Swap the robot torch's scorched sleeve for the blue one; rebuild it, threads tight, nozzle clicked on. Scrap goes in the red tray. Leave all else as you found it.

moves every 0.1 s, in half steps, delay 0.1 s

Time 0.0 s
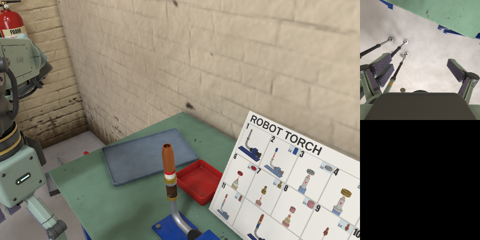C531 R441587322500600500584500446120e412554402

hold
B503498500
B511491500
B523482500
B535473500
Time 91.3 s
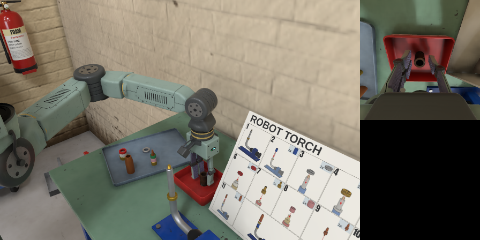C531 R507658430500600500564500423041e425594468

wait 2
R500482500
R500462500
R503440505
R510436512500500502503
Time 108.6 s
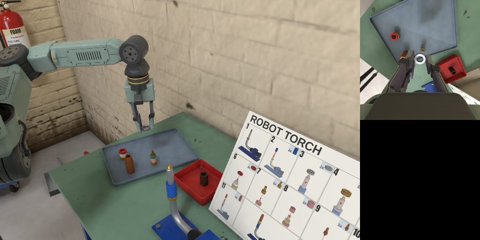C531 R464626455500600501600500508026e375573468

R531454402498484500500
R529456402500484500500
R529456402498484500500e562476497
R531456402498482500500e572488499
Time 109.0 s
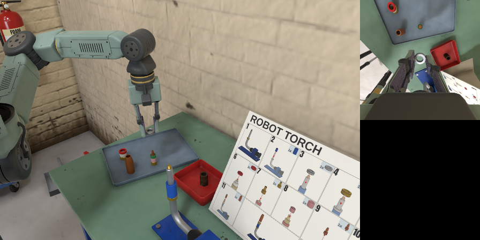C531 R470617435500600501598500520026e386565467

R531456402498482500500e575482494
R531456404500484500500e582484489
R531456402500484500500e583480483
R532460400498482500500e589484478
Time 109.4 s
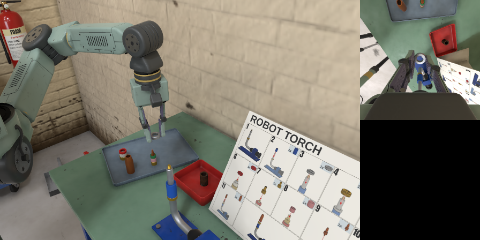C531 R477608414500600501595500532026e403561465

R532468400498482500500e587484474
R532478400498484500500e594494471
R527490412500484500500e586500471
R521500431500484500500e565500475
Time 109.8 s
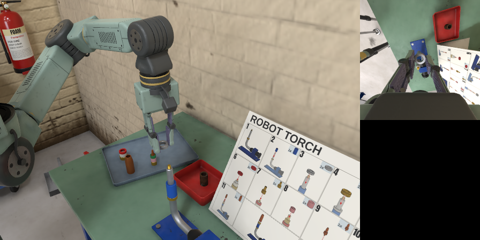C531 R483603394500600500590500544026e422559459

R514514452498484500500e546510485
R511526470498484498500e538526496
R505530485498488498500e522528503
R501524496500494500500e509518504
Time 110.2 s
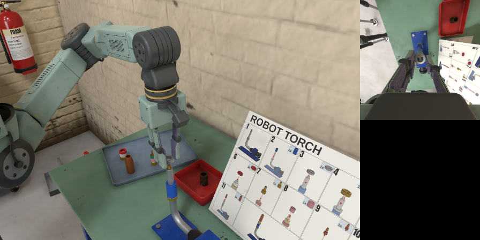C531 R485607387500600500585500553026e430563457

R500514500e502506502
R500508500
hold
hold
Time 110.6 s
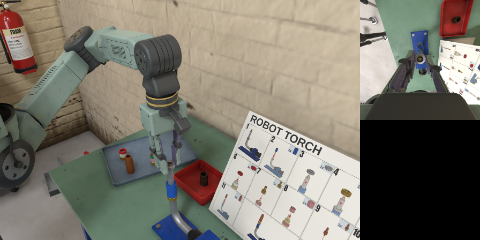C531 R485609387500600500584500554026e430564457

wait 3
R500502500
R500506500
R500508500
R500508502
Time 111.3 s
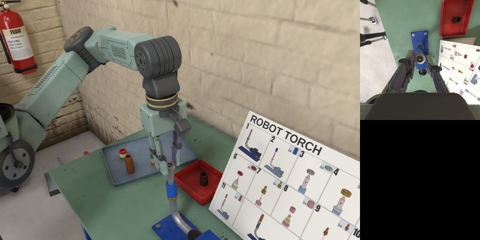C531 R485610387500600500584500554026e430564457

R500508502
R500510500
hold
hold
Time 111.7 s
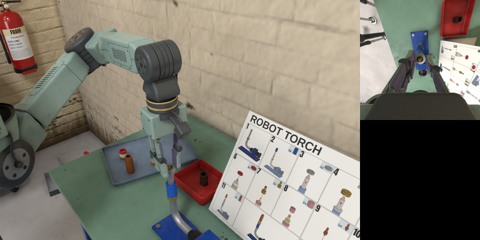C531 R485612387500600500584500554026e430565458

R500500500
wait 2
R500516500
R500532500
R500540500
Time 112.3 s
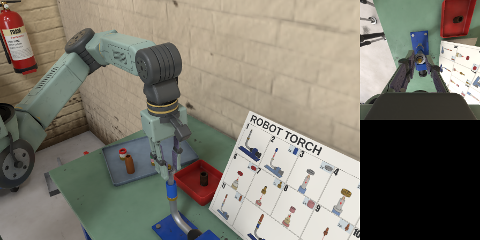C531 R485615387500600500584500554026e431566458

R500534500
R500526500
R500518500500500500518
hold
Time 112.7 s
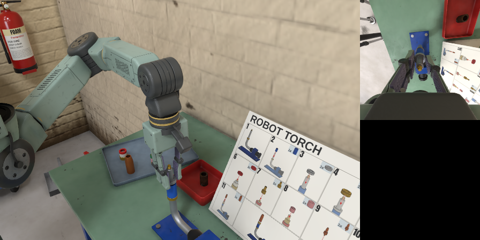C531 R485621387500600500584500554027e431568459

hold
hold
hold
hold
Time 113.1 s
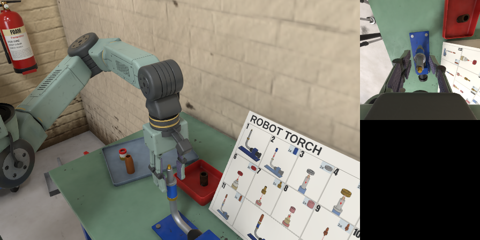C531 R485621387500600500584500554044e431568459

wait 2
R500482500500494500500
R500462500500488500500
R500442500500484500500
R500432502500480500504
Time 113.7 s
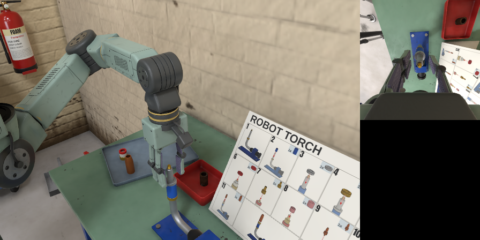C531 R485614387500600500580500559044e430565458

R496438507500478500500
R490452516500478500500
R480476535500480500500
R470492553500480500500
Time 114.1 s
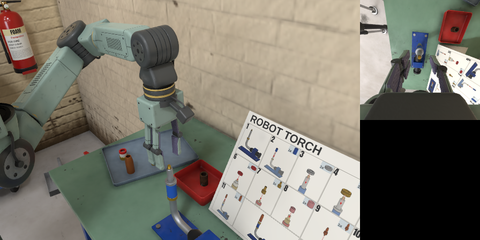C531 R483604391500600500570500571048e424559458

R458506573500478500500
R448514587500478500500
R445524593500478502500
R445534593500480502500
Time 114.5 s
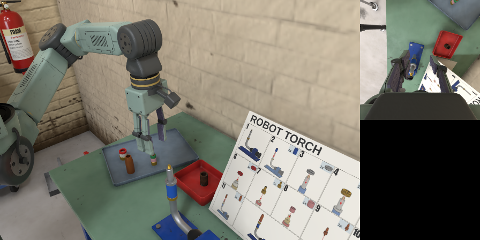C531 R473607407500600500558500581048e406564465

R445542595500478502500
R445542593502478500500
R445542593502478500500
R446542591502480500500e393520495
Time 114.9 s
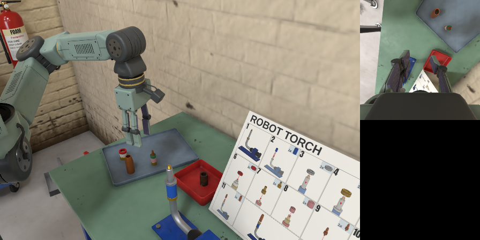C531 R462615427500600500545500589048e384573470

R448542591500480500500e395512485
R445542593502478502500
R448542591500478502500
R448540589502480500500
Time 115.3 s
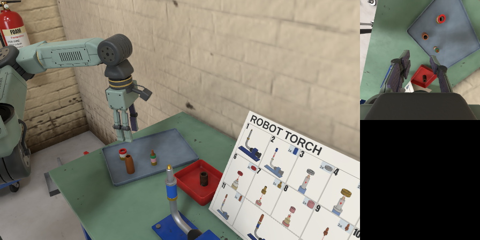C531 R451624446500600499531501595048e364578467

R448542589502480500500
R451544584502478500500
R460556571502478500500
R467572556502478500500
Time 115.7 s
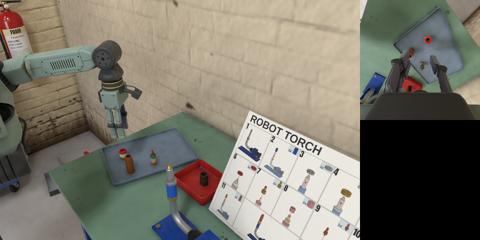C531 R441634463500600500516500599048e351586463

R481580533500480500500
R491580514500480500500
R499560504502486500500
R500534500502492500500
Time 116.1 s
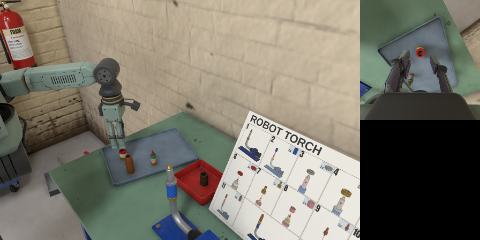C531 R438650468500600499503501600048e348593462

R500514498
R500506500
R500504500
hold
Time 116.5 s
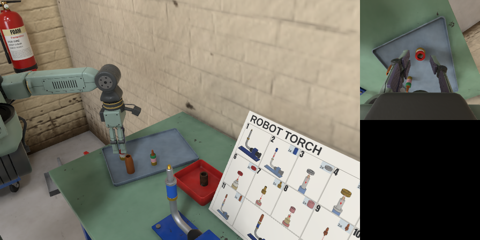C531 R438652468500600500501500600048e348594462

hold
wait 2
R502516500
R502532502
R502542502
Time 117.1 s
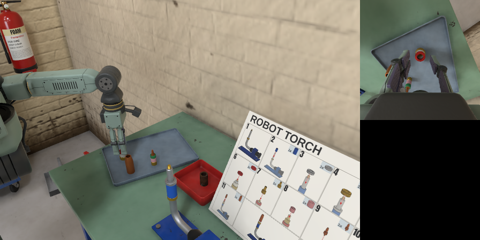C531 R438655468500600500501500600048e348595462

R502542502
R502532500
R500522500
R500510500
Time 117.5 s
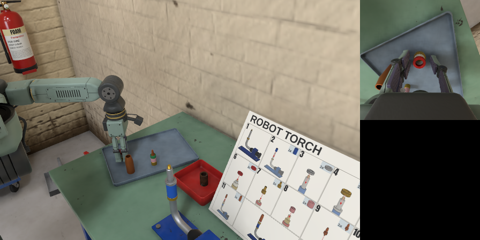C531 R438662468500600500501500600048e348598463

hold
hold
R500500500500500500470
hold
hold
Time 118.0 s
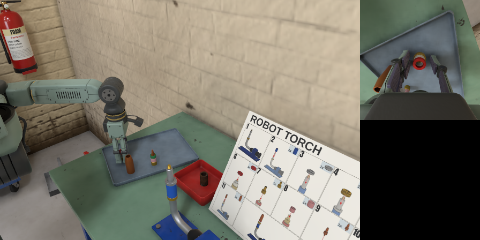C531 R438662468500600500501500600044e348599463

hold
hold
hold
hold
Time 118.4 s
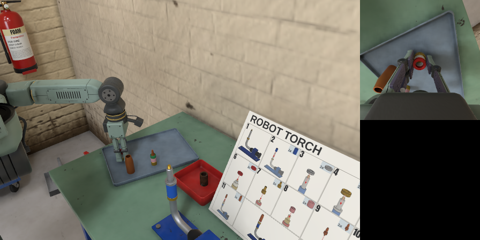C531 R438662468500600500501500600028e348599463

hold
hold
hold
R500482500500496500500e496496499
